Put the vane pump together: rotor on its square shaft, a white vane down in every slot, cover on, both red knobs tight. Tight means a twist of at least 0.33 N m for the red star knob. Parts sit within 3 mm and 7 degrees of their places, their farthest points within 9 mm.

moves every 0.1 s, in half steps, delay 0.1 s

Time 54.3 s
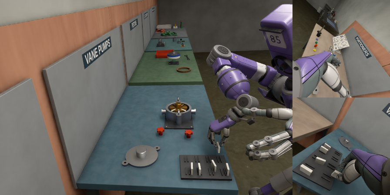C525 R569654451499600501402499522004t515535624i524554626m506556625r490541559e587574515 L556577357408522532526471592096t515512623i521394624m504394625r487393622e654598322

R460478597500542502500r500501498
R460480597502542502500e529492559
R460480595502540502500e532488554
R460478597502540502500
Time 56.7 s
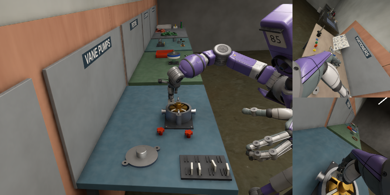C525 R530644546496600506509494599004t515535624i524554626m506555625r490542557e599582543 L556577357408522532526471592096t515512623i521394624m504394625r487393622e654598322

hold
hold
R500504498500504502500
R500508498500508502500
R501514496497512504500
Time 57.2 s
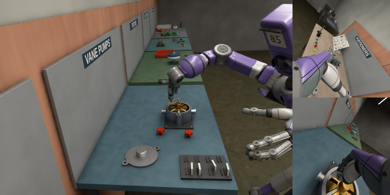C525 R530644546495600506510495599004t515535624i524554626m506555625r490542557e599582543 L556577357408522532526471592096t515512623i521394624m504394625r487393622e654598322

R501516496497514504500
R500518498499514504500
R500516498500512502500t502506499i499495498
R500514498
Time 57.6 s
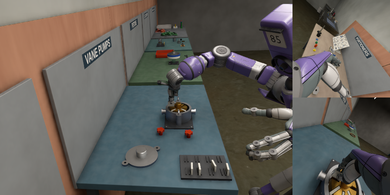C525 R530648545493600505520496598004t515535624i524554626m506555625r490542557e597584542 L556577357408522532526471592096t515512623i521394624m504394625r487393622e654598322

R500512500
R500512500499500496500
R500512500499500494500
R498514500499500494500
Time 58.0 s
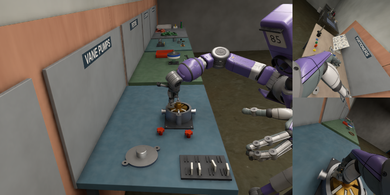C525 R530650545495600505521496598004t515535625i524553625m506555625r490542557e596585542 L556577357408522532526471592096t515512623i521394624m504394625r487393622e654598322

R498512502499500494500
hold
R500502500
hold
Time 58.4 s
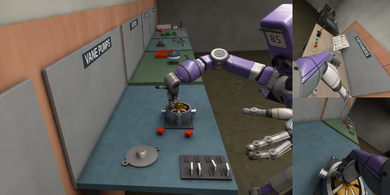C525 R530652545499600504521496598004t515535625i524553625m506555625r490542557e595587541 L556577357408522532526471592096t515512623i521394624m504394625r487393622e654598322

hold
R500504500t501503499i500498499m500499499
R500506500t500501500i500499500m500499500
R500508500t500499500i500501500m500501500
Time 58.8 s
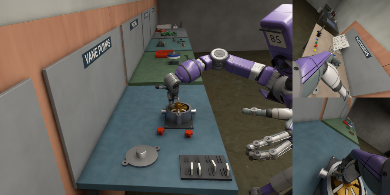C525 R530653545498600504521496598005t515534625i524553625m506555625r490542557e595587541 L556577357408522532526471592096t515512623i521394624m504394625r487393622e654598322

Rt500498500i500502500m500502500
R500488500500498500500t500498500i500503500m500503500
R501468496500496500500t500497500i500503500m500503500
R505444483500488500500t500498500i500506500m500504500r500499503
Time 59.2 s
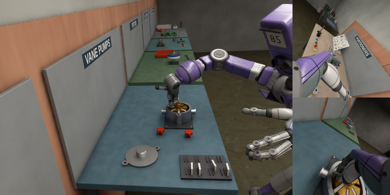C525 R530652545498600504520496598009t515532625i524556626m506558625r490542557e595586541 L556577357408522532526471592096t515512623i521394624m504394625r487393622e654598322

R512432465500478500500t500500499r500499505
R522450439500468500500t500501500r500498506e523456506
R530478416500464498500r500499505
R536502401498462498500r500500504
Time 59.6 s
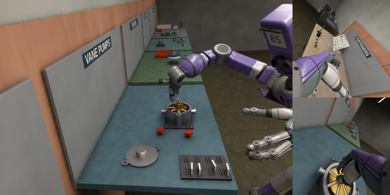C525 R533641536497600504503496600014t515532625i524561625m506561625r490540562e599578542 L556577357408522532526471592096t515512623i521394624m504394625r487393622e654598322

R537508397498462498500
R537512397498462498500
R537514397498462498500r500500501
R537514397498460498500
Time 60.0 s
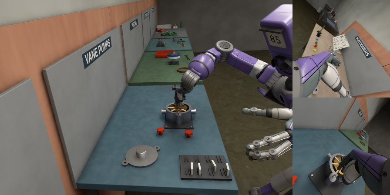C525 R540643515497600503476496597014t515532625i524561625m506561625r490541565e599576540 L556577357408522532526471592096t515512623i521394624m504394625r487393622e654598322

R537514399498462498500e483488469
R535514398498462498500e480488462
R535514396498462498500e477490456
R537514395498462498500
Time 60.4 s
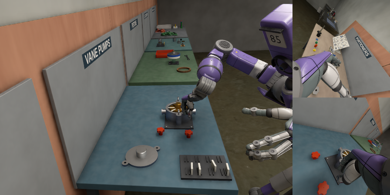C525 R548646494498600502451497587014t515532625i524561625m506561625r490541566e594574532 L556577357408522532526471592096t515512623i521394624m504394625r487393622e654598322

R537514397498460498500
R535514398498462500500
R537514399498462500500
R537512399498462498500
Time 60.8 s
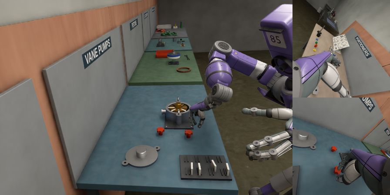C525 R555648473498600501429497570014t515532625i524561625m506561625r490541566e589573521 L556577357408522532525471592096t515512623i521394624m504394625r487393622e654598322

R537512395498460498500e479498430
R535514396498462498500
R537514399500462500500
R536516401498462500500
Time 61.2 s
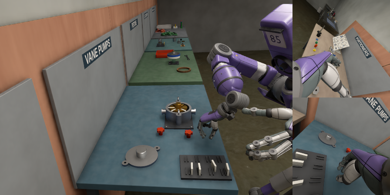C525 R563651451499600501413499548014t515532625i524561625m506561625r490541566e585574506 L556577357408522532525471592096t515512623i521394624m504394625r487393622e654597322

R537516397498460498500
R532518406498464498500e483536441
R528518415500470500500e480554450
R523520435498478500500e482560463
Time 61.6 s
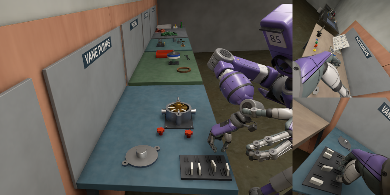C525 R570655431500600501403499524014t515532625i524561625m506561625r490541566e581581493 L556577357408522532525471592096t515512623i521394624m504394625r487393622e654598322

R518518450498486500500e487554467
R511514469e491542480
R507512483500498500500e494534489 Le502498500
R503508492e495526495
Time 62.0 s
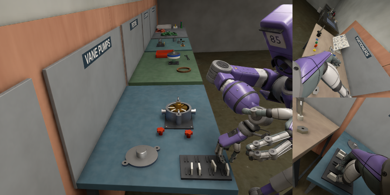C525 R573658422500600500401500515014t515532625i524561625m506561625r490541566e579590488 L556577357408522532526471592096t515512623i521394624m504394625r487393622e654598322

R501504496e494524501
hold
hold
hold
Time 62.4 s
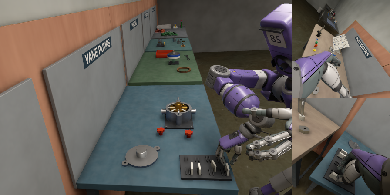C525 R573659421500600500401500515014t515532625i524561625m506561625r490541566e578593488 L556577357408522532526471592096t515512623i521394624m504394625r487393622e655597322

hold
R500508500500498500500
R500516502e495524507
R500522502e495536505 Le496504499
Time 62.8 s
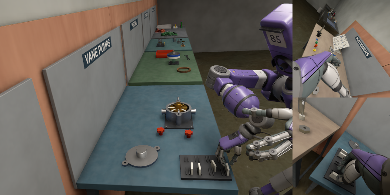C525 R573660421500600500401500514014t515532625i524561625m506561625r490541566e578595488 L556577357408522532525471592096t515512623i521394624m504394625r487393622e654598322

R500524500t500505500i500497500m500497500e495536503
R500518498t500507500i500495500m500495500e498526500
R502514500i500494500m500495500e498526502
R500504500t500506500i500494500m500495500e500514502
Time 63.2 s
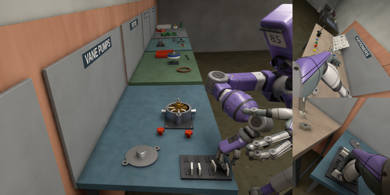C525 R574664421500600500401500514005t515537625i524557626m506557626r490541566e577601489 L556577357408522532526471592096t515512623i521394624m504394625r487393622e654598322

Rt500503499i499499500m500499500e500506500
Rt501508497i499498498m500498498r500500499
Rt501510496i499497498m500497498r500500497
Rt501510497i499495498m500495498
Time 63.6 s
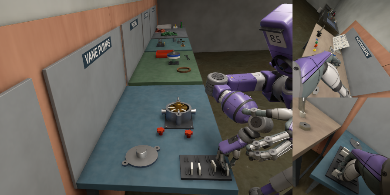C525 R573664421500600500401500514004t515538625i524557625m507557625r490541565e577602489 L556577357408522532526471592096t515512623i521394624m504394625r487393622e654598322

Rr500500497
R500498502r500500497
R499488506e498506512
R497474516500502500500m499495498r500500497e499502518
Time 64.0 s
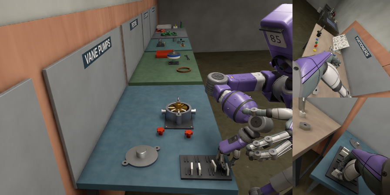C525 R573663422500600500401500514003t515538625i524556625m507557626r490541561e577602489 L556577357408522532526471592096t515512623i521394624m504394625r487393622e654598322

R493462541500512500500e500482535
R487452567500522500500e504444547
R481460590502532498500r500501498e512418561
R482470600504536499500e516424563
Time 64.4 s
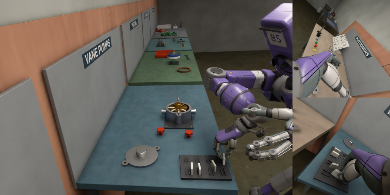C525 R571655434500600500404500528003t515538625i524556625m506557626r490541559e578593499 L556577357408522532526471592096t515512623i521394624m504394625r487393622e654598322

R481476604504540501500e517450570
R481482606502540500500e523454569
R478484608502540498500e531442568
R478480608502540498500e536444563
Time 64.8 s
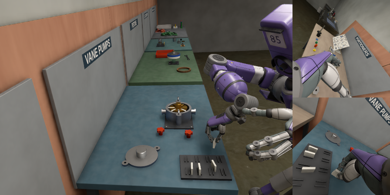C525 R567651456500600501415500553003t515538625i524556625m506557626r490542558e583582513 L556577357408522532526471592096t515512623i521394624m504394625r487393622e654598322

R481480606504540499500e534466566
R481482606504540499500e533484570
R478482608504540501500
R479482606504540501500
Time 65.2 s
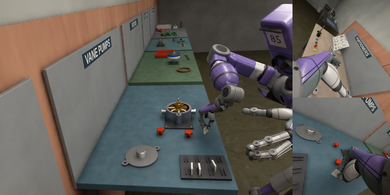C525 R563647478502600503434499575003t515538625i524556625m506557626r490542558e591577528 L556577357408522532526471592096t515512623i521394624m504394625r487393622e654598322

R481482606504540499500
R481482606502540498500
R478482608504540501500
R478482608504540501500e539502549
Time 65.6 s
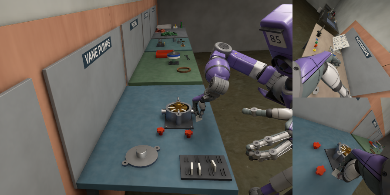C525 R559643500503600504458498591003t515538625i524556625m506557626r490542558e599578541 L556577357408522532526471592096t515512623i521394624m504394625r487393622e654598322

R479482604504540501500e536500540
R481482604504540501500e533504536
R481484606504540501500e531506533
R479486604502538500500
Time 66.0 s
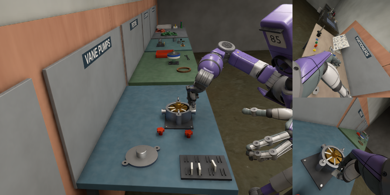C525 R555640522504600505485496599003t515538625i524556625m506557626r490542558e606579549 L556577357408522532526471592096t515512623i521394624m504394625r487393622e654598322

R482492598502536498500
R484502583502530500500
R488514561504522501500
R491522541504514501500
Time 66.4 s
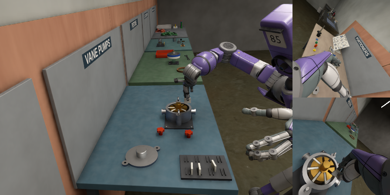C525 R552640539506600504507495600003t515538625i524556625m506557626r490542558e609581553 L556577357408522532526471592096t515512623i521394624m504394625r487393622e654598322

R494522521
R498518510
R499512504
hold
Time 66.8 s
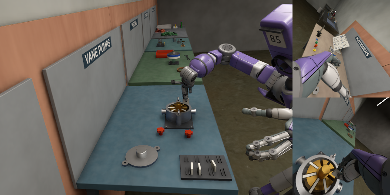C525 R551644543506600505510494599003t515538625i524556625m506557626r490542558e609583554 L556577357408522532526471592096t515512623i521394624m504394625r487393622e654598322

hold
hold
R500508500498502500500
R498516500496504499500
R498522500496504497500
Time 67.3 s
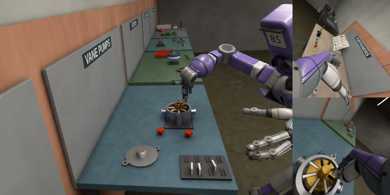C525 R551645543506600504511495599003t515538625i524556625m506557626r490542558e608584554 L556577357408522532526471592096t515512623i521394624m504394625r487393622e654598322

R498522500496502497500
R498518500
R500514500
R500512500499500504500i499496499m500495497r500501500
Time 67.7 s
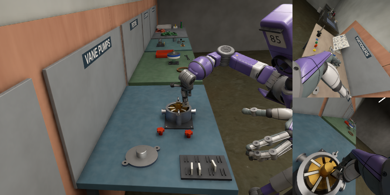C525 R551649542507600502512497599003t515538625i524556625m506557626r490542558e607586553 L556577357408522532526471592096t515512623i521394624m504394625r487393622e654598322

R500514500501500506500
R502514500501502508500
R502512500501502506500
R502506500
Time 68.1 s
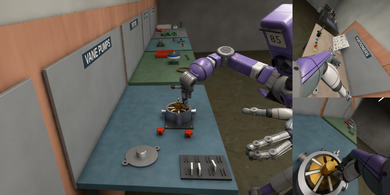C525 R551652542503600503513497599003t515538625i524556626m507556625r490543558e608587555 L556577357408522532526471592096t515512623i521394624m504394625r487393622e654598322

hold
hold
hold
R500504500t500505499i500498500m500497499
R500508500t500499500i500499500m500499500
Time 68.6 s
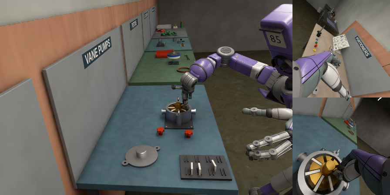C525 R551652542502600503513497599003t515538625i524556626m507557625r490543558e608588555 L556577357408522532526471592096t515512623i521394624m504394625r487393622e654598322

R500510500i500501500m500501500
Rt500499500i500502500m500502500
R501494494t500499500i500503500m500503500
R503480484500496500500t500497500i500503500m500503500e501486496
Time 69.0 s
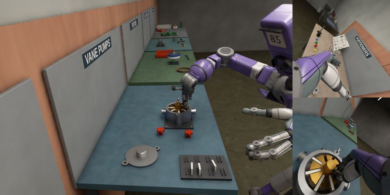C525 R551654542502600503513497599007t514536625i524558626m507558625r490543558e608588555 L556577357408522532526471592096t515512623i521394624m504394625r487393622e654598322

R504470462500488500500t500495500i500503500m500503500r500499503e499476492
R506470440500478500500t500497500r500499505e494476487
R505480422498470500500t501499499i500501499r500499505e487480482
R507494418498464500500m499500500r500499505
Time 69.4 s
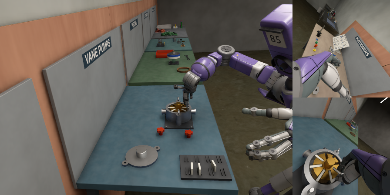C525 R552648533502600503502497600014t514532625i524561626m507562625r490541561e607584552 L556577357408522532526471592096t515512623i521394624m504394625r487393622e654598322

R508502416498462500500
R508504416498462500500
R508506416498462500500r500500501
R507506418498460500500
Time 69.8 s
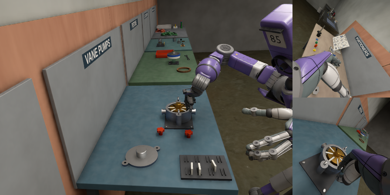C525 R553648516501600503476498597014t515532624i524561625m506561625r490541565e602582547 L556577357408522532526471592096t515512623i521394624m504394625r487393622e654598322

R507506418498460500500
R508506416498460500500e474490463
R508506416498462500500e472490459
R508506416500462500500e472492459
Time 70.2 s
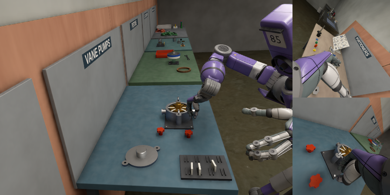C525 R555650499501600502450498586014t515532624i524561625m506561625r490541566e597580540 L556577357408522532525471592096t515512623i521394624m504394625r487393622e654598322

R508508416498460500500e474494459
R508508416498460500500e474498459
R508506416498462500500e474500459
R509506418498462500500e477500458
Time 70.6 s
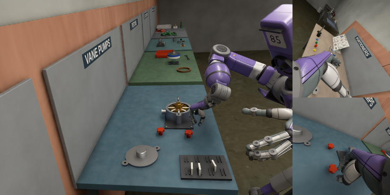C525 R556651482500600502428499569014t515532624i524561625m506561625r490541566e591580532 L556577357408522532526471592096t515512623i521394624m504394625r487393622e654598322

R508504416498460500500
R508506416498460500500
R507506418498462500500
R507508418498462500500
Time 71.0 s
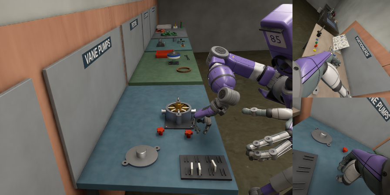C525 R558652465500600501412499547014t515532624i524561625m506561625r490541566e587580522 L556577357408522532525471592096t515512623i521394624m504394625r487393622e654598322

R508508416498462500500
R508508416498462500500
R507508418498460500500
R507510420498460500500
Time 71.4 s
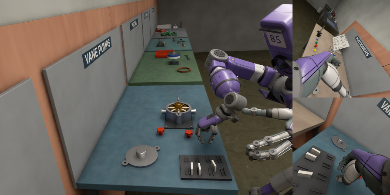C525 R559654447500600501402500521014t515532624i524561625m506561625r490541566e583582513 L556577357408522532525471592096t515512623i521394624m504394625r487393622e654598322

R506510424498464500500e489508454
R507512432498470500500e493502458
R505512444498476500500e494506465
R503514458498484500500e494510473
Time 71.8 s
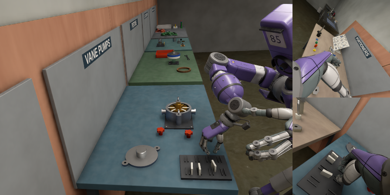C525 R561656432501600501400501497014t515532624i524561625m506561625r490541566e581583504 L556577357408522532525471592096t515512623i521394624m504394625r487393622e654598322

R503512472e495510479
R502512486500498500500e496510487
R501506492
hold
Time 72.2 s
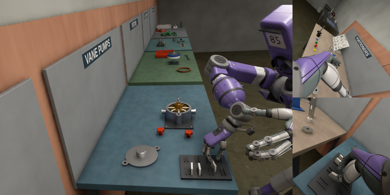C525 R561659427501600500400501492014t515532624i524561625m506561625r490541566e580585500 L556577357408522532526471592096t515512623i521394624m504394625r487393622e654598322

hold
hold
R498510500500500502500
R498518500
R500526500
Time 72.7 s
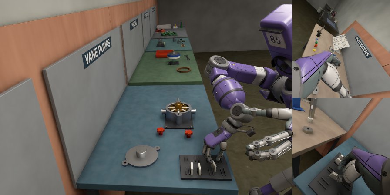C525 R561660427500600500400500492014t515532624i524561625m506561625r490541566e580586500 L556577357408522532526471592096t515512623i521394624m504394625r487393622e654598322

R500524500t500502500i500498500m500497500
R500520500t500504500i500496500m500495500
R500510500m500495500
Rt500504500i500496500m500495500
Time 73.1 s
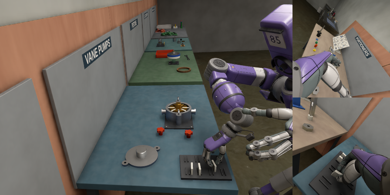C525 R561664427500600500400500492008t515535624i524559625m506558626r490541566e579589499 L556577357408522532526471592096t515512623i521394624m504394625r487393622e654598322

Rt500504500i500496500m500495500
Rt500499500i500496500m500500499
Rt500502499i499500500m500498499
R500502500t500507498i499499499m500497498r500500499
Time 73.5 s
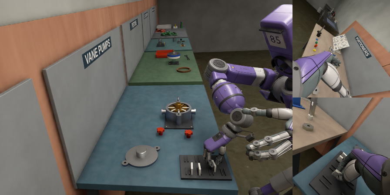C525 R561664427500600500400500492006t515535625i524555626m506556626r490541566e579589499 L556577357408522532526471592096t515512623i521394624m504394625r487393622e654598322

Rt501510497i499499499m500496498r500500497
R500498500t500508498i500497499
R500488502r500500497
R499474508500502502500r500500497
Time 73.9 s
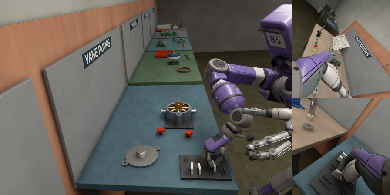C525 R561664427500600500400500492004t515537624i524556625m506555625r490541563e579588500 L556577357408522532526471592096t515512623i521394624m504394625r487393622e654598322

R494460525500510502500i499497499
R491454541500522500500r500500497
R487462557500532500500
R485474564502536500500
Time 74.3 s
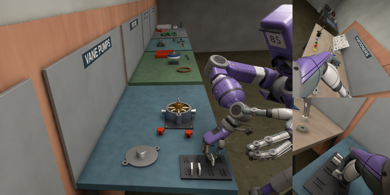C525 R560656433499600500400499502004t515537624i524556625m506555625r490541559e581583505 L556577357408522532526471592096t515512623i521394624m504394625r487393622e654598322

R484484570502538502500m500496499r500501499
R484484570502540502500
R484484570502542502500
R484484570502542500500
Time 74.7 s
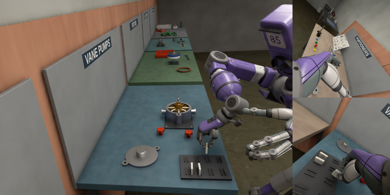C525 R557653447498600501404498529004t515537624i524556625m507555626r490542558e583581512 L556577357408522532526471592096t515512623i521394624m504394625r487393622e654598322

R484486570502540500500
R484486570502538500500
R484484572502540502500
R484484570502540502500e514488529
